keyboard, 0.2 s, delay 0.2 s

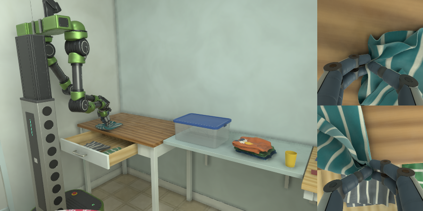R -469 548 1945, 18 95 27, 79 3 -61, 0, tips 0 -5 141, 12 7 144, -12 7 144. L -531 607 2193, 3 100 -2, 82 -3 -57, 0, tips 0 5 139, 12 -7 143, -12 -8 143. Base. Camera 1400, 0 20 98, 100 2 0

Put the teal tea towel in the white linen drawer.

L> d2 r1 s1 thumb 0 -2 -1 index 0 1 0 middle 0 2 -1
